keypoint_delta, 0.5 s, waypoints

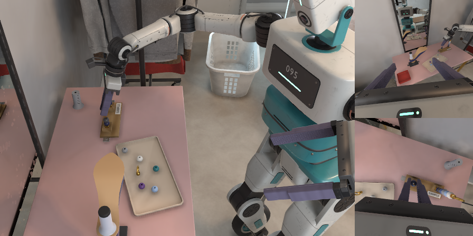R -257 890 1052, -30 95 -6, -20 0 98, 20. L 194 548 487, -84 48 25, 26 -5 96, 128. Base. Camera 1774, 1 66 75, 100 -1 0

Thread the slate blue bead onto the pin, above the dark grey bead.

R500524500503501487497501512 L500500500
